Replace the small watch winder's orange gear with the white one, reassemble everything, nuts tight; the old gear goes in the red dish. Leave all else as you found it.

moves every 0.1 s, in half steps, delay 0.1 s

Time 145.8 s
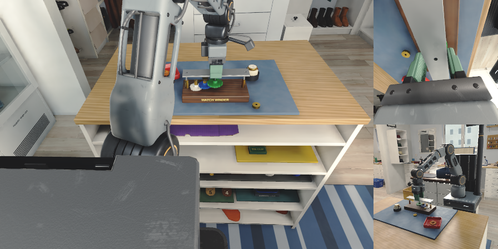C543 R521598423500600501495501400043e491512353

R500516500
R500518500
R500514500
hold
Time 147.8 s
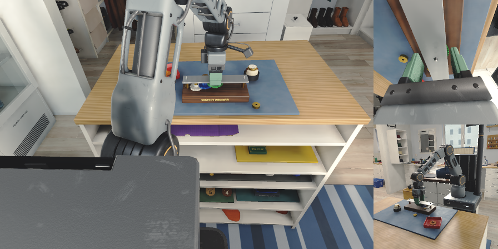C543 R521603423500600501495501400055e492514355

R486480551500490500488
R480498582500484500500
R478516599500482500494
R478544592500482500500
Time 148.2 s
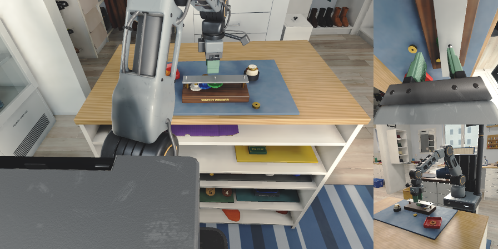C543 R519598433500600501501501400043e492516360

R482566573500486500500
R488566542
R496552517502496499500
R499528504
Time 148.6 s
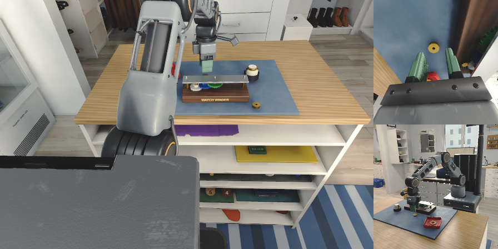C543 R515609449500600500511500401038e493527374

R500512500
hold
hold
R500514500
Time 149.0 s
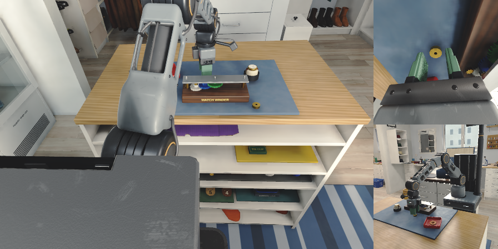C543 R515612449500600501512501401038e493529375

R500526500
R500534500
R500530500500500500476
R500518500
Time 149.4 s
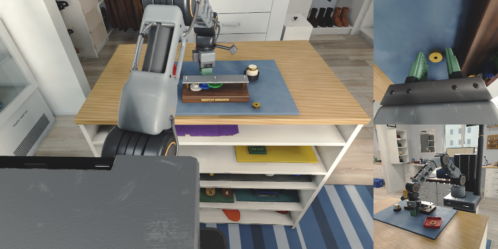C543 R515616449500600501512501401038e493530377

R500508500
hold
hold
hold
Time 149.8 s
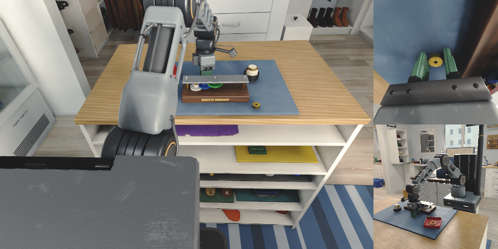C543 R515619449500600501512501401026e494531377

hold
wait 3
R500496500
R499488498
R497464495500494500500
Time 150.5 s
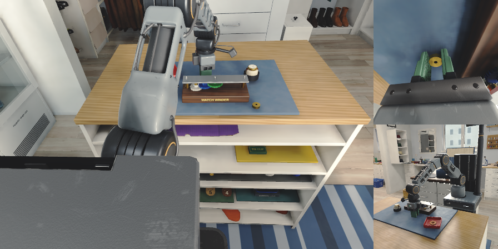C543 R515618449500600501512501401023e494531377

R490444486500484500500
R477432467500462500500
R462434448500438500500
R452444434500422500500
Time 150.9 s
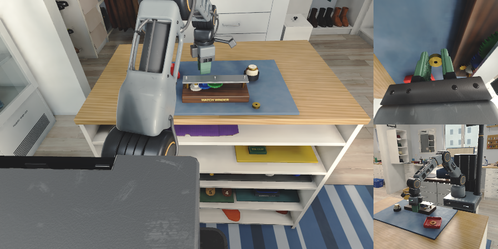C543 R512608446500600501526501403023e491524371

R448456427498414501500
R448464429498414501500
R453472438498422501500
R468490455498446501500
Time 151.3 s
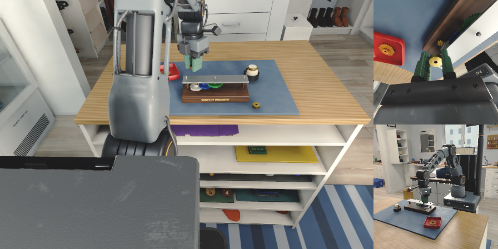C543 R502597431500600501576501435023e485513356

R481506474498468501500
R491510488500486500500
R497504497500496500500
hold
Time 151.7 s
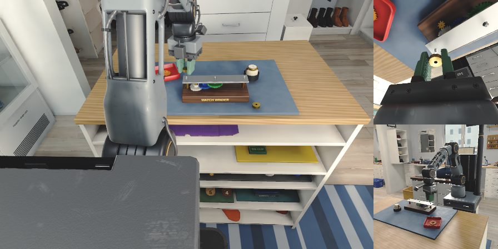C543 R497596424500600501591500459023e482510350

hold
R500506500
R500510500
R500516500
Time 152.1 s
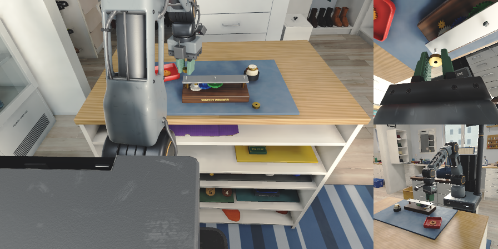C543 R497596424500600501591500459023e482510350

R500520500
R500522500
R500522500
R500518500
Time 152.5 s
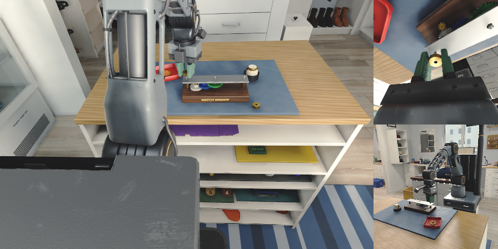C543 R497600424500600501591500459023e483510352

R500516500
hold
hold
R500506500500548500500
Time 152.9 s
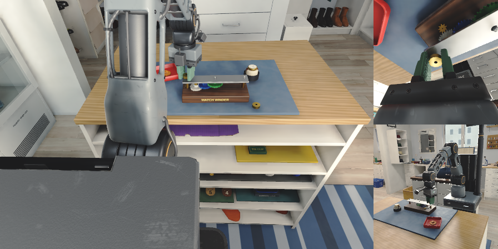C543 R497602424500600501591500458023e483511353

R500506500500598500500
R500506500500620500500
R500506500500624500500
R500506500500624500500
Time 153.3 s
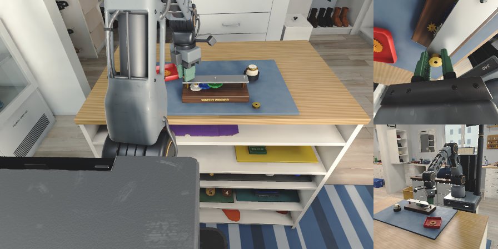C543 R497602424500600501555501416023e483511353

R500506500500624500500
R500506500500624500500
R500506500500622500500
R501506502500622500500
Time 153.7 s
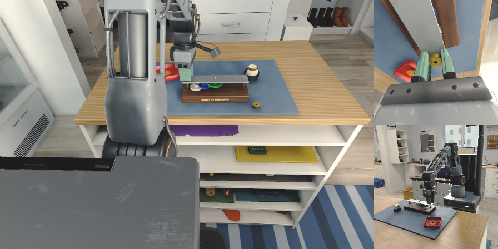C543 R497602424500600501469501405023e483511353

R501504502500624500500
R501504502500624500500
R501504502500624500500
R501504502500624500500
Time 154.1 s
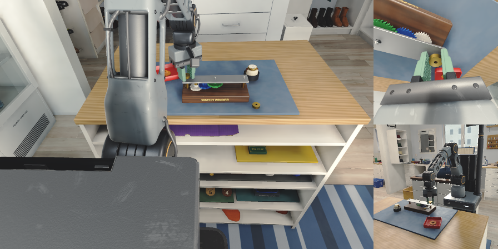C543 R497602424500600501406500465023e483511353

R501504502500622500500
R501504502500622500500
R501504502500624500500
R502504501500624500500
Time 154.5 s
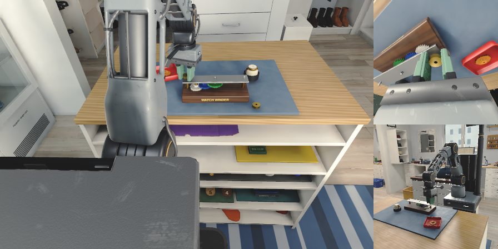C543 R497602424500600500414499551023e483511353

R502504501500624500500
R502504501500622500500
R502504501500622500500
R502504501500624500500
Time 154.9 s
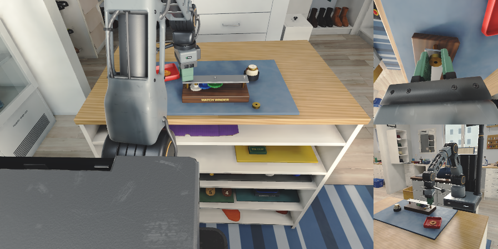C543 R497602424499600500486499599023e483511353

R502504501500624500500
R502504500500624500500
R502504500500624498500
R502504500500624498500
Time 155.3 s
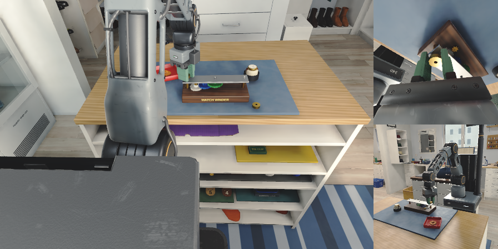C543 R497602424499600501569500573023e483511353

R502504499500614500511
R502504499500572500500
hold
R500504500500504500500
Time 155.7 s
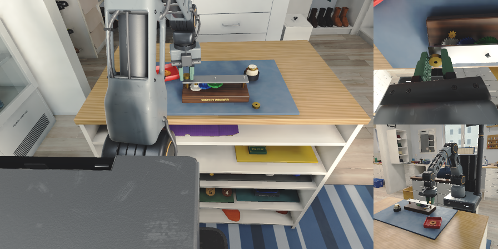C543 R497602424499600501600500505025e483511353

hold
hold
hold
R500502500500450500500
R500502500500400500500
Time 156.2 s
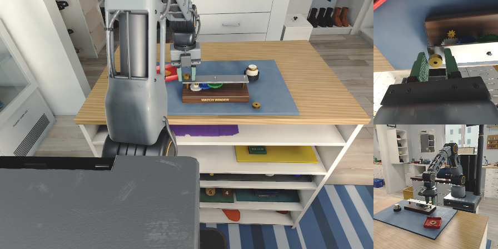C543 R497602424499600501600501503034e483511353

R500502500500380500500
R500502500500378500500
R500502500500378500500
R500502500500378500500
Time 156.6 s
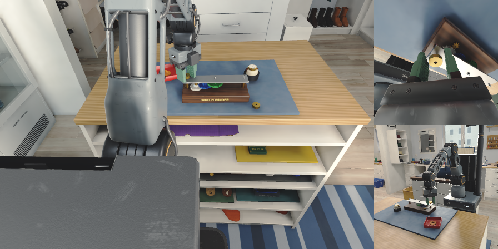C543 R497602424500600500567500574034e483511353

R500502500500378500500
R500502500500378500500
R500502500500378500500
R500502500500378500500
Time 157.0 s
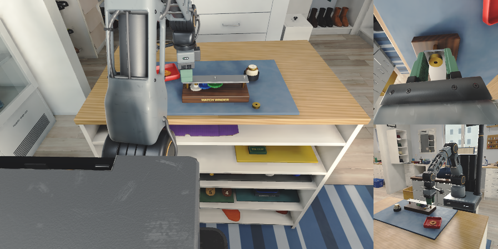C543 R497602424500600501484499599034e483511353

R500502500500378500500
R501502502500378500500
R502502501500378500500
R502502499500378500500
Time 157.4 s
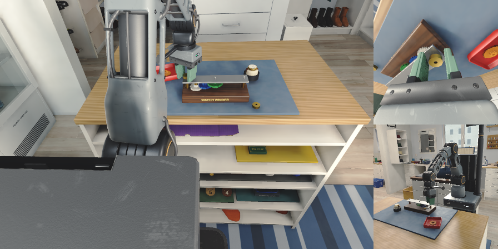C543 R497602424500600501413499549034e483511353

R499502498500378500500
R500502500500378500500
R500502500500378500500
R500502500500378500500
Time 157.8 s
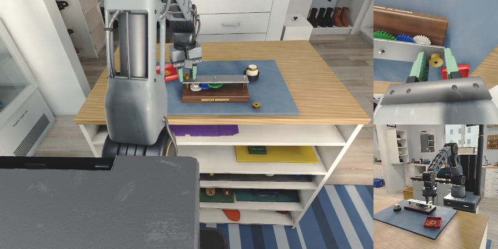C543 R497602424500600501407500462034e483511353

R500502500500378500500
R500504500500378500500
R500504500500378500500
R500502500500388500480
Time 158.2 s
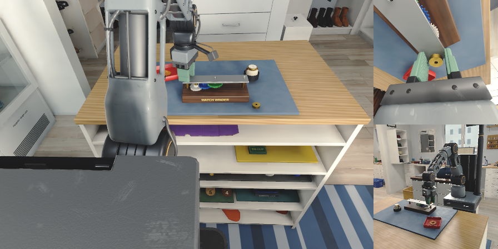C543 R497602424499600501472501404034e483511353

R500502500500428500500
hold
hold
R500502500500500500500
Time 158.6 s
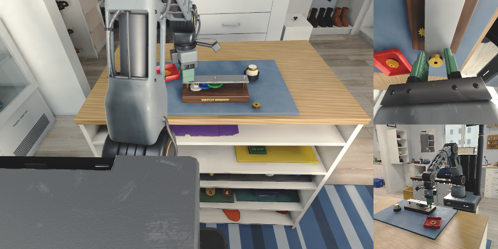C543 R497602424499600500525501403030e483511353

hold
R500502500500508500500
R500502500500550500500
R500502500500596500500
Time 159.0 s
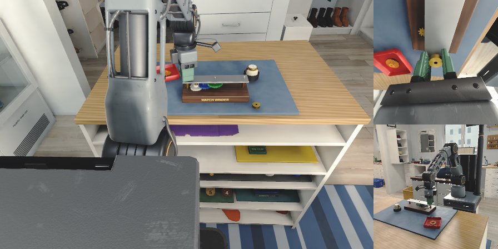C543 R497602424499600500523501403024e483511353

R500502500500618500500
R500502500500620500500
R500502500500622500500
R501502502500622500500
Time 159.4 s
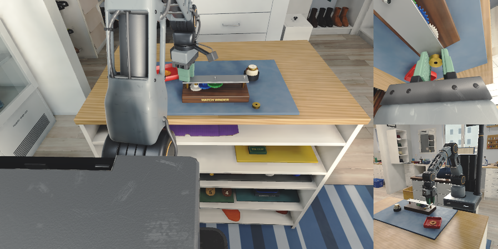C543 R497602424499600501448500414024e483511353

R501502502500622500500
R501502502500622500500
R501502502500622500500
R501502502500622500500
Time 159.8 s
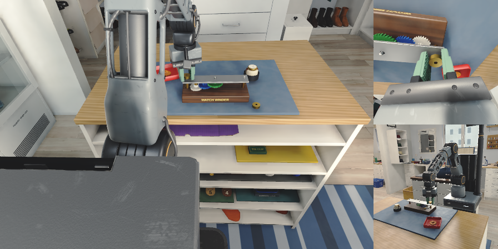C543 R497602424500600501401500487024e483511353

R501502502500622500500
R501502502500622500500
R502502501500622500500
R502502501500622500500
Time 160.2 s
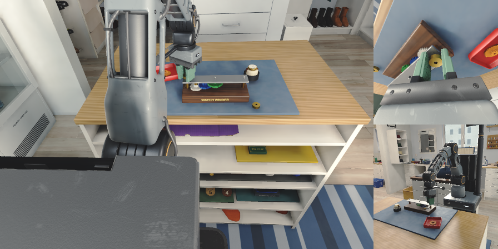C543 R497602424500600501428499569024e483511353

R502502501500622500500
R502502501500622500500
R502502501500622500500
R502502500500622500500
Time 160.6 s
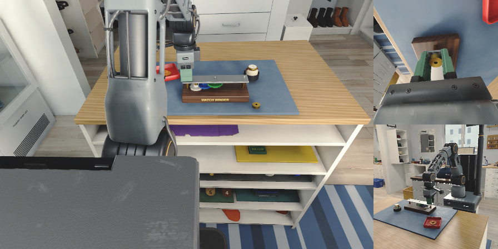C543 R497602424500600501509499600024e483511353

R500502500500622500500
R501502502500622500500
R501502502500622500500
R501502502500614500511
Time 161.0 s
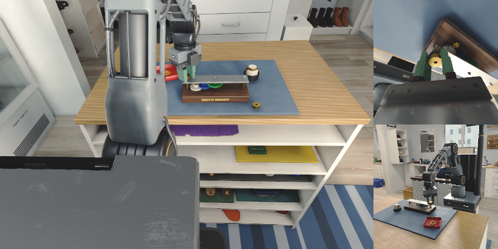C543 R497603424500600501583500555023e483511353

R501502502500574500500
hold
R500502500500504500500
hold
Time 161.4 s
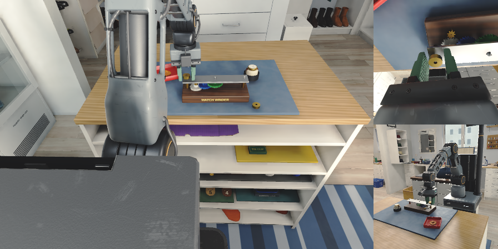C543 R497602424500600501600500503034e483511353

hold
hold
R500502500500450500500
R500502500500400500500
R500502500500380500500
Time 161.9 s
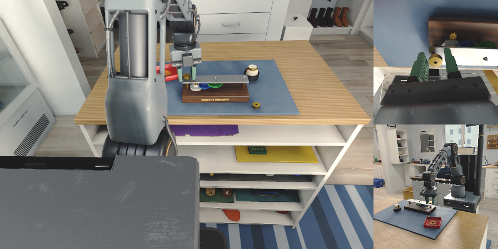C543 R497602424500600501596500527034e483511353

R500502500500378500500
R500502500500378500500
R500502500500378500500
R500504500500378500500
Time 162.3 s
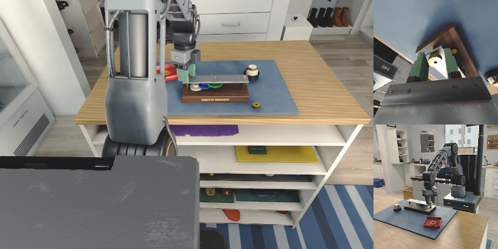C543 R497602424500600501539499592034e483511353

R500504500500378500500
R500502500500378500500
R500502500500378500500
R500502500500378500500
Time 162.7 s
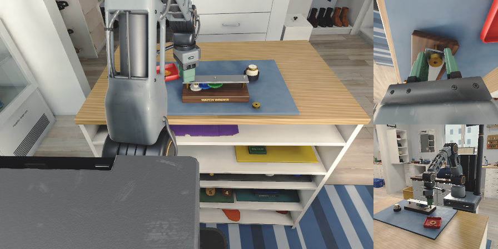C543 R497602424500600501452499588034e483511353

R502502499500378500500
R502502499500378500500
R500502500500378500500
R500502500500378500500
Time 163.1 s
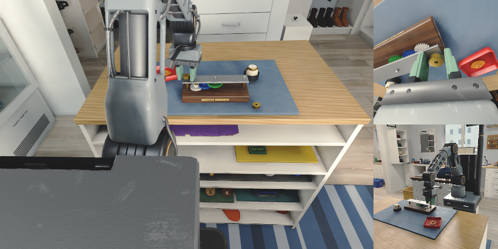C543 R497602424500600501402499517034e483511353

R500502500500378500500
R500502500500378500500
R500502500500378500500
R500502500500378500500
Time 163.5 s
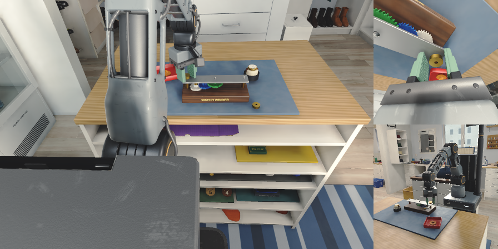C543 R497602424499600501425500434034e483511353

R500502500500378500500
R500502500500378500500
R500504500500386500480
R500504500500428500500
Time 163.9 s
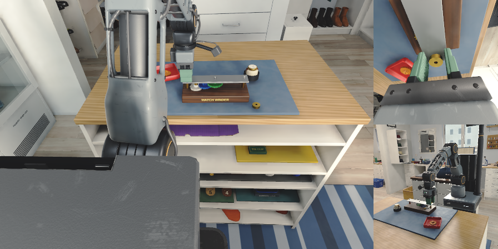C543 R497602424499600500504500400034e483511353

hold
hold
hold
hold
hold
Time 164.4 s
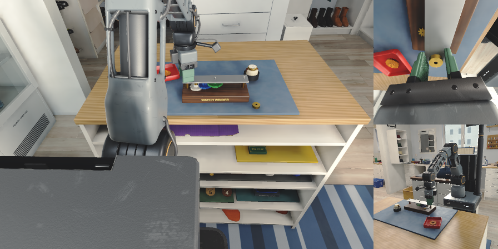C543 R497603424500600500525500403034e483511353

hold
hold
hold
R500502500500508500500
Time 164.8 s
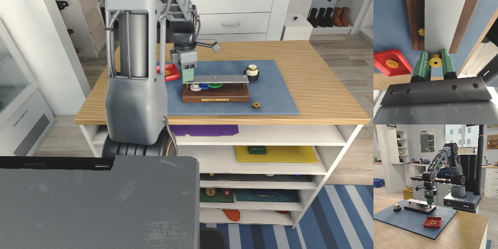C543 R497603424500600500525500403024e483511353

R500502500500548500500
R500502500500594500500
R500502500500618500500
R500502500500622500500
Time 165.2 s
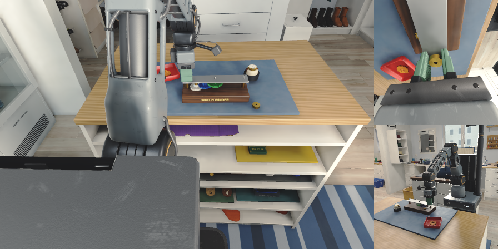C543 R497603424499600500490500400024e483511353

R500502500500622500500
R501502502500622500500
R501502502500622500500
R501502502500622500500
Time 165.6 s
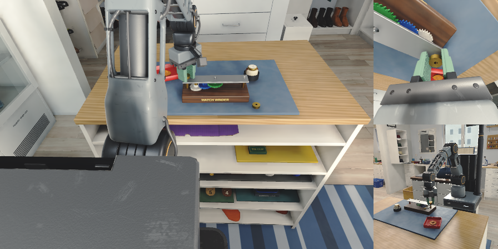C543 R497603424499600501416500445024e483511353

R501502502500622500500
R501502502500622500500
R501502502500622500500
R500502500500622500500
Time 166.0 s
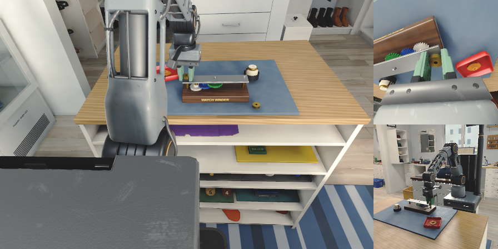C543 R497603424499600501405499531023e483511353

R500502500500622500500
R500502500500622500500
R500502500500622500500
R500502500500622500500
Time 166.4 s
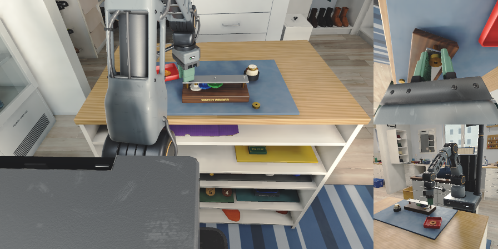C543 R497603424500600501465499594023e483511353

R500502500500622500500
R500502500500622500500
R500502500500622500500
R500502500500622500500
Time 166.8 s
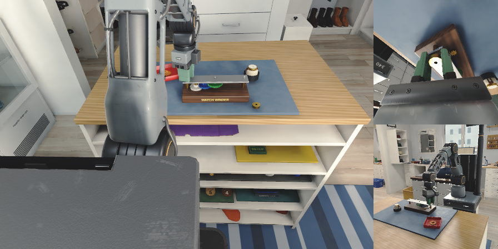C543 R497603424500600501552499586023e483511353

R500502500500622500500
R500502500500614500511
R500502500500572500500
R500502500500528500500
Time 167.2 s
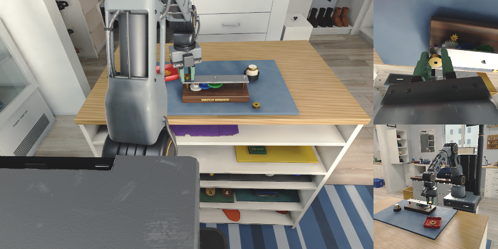C543 R497603424500600501599500515023e483511353

hold
hold
hold
hold
hold
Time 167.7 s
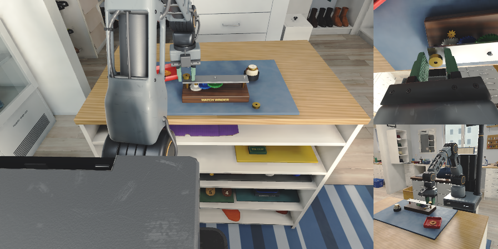C543 R497603424500600501600500503034e483511353

R502502499500450500500
R500502500500400500500
R500502500500378500500
R500502500500378500500
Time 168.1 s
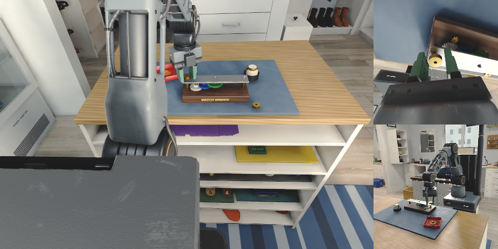C543 R497603424500600501588500548034e483511353

R500502500500378500500
R500502500500378500500
R500502500500378500500
R500502500500378500500
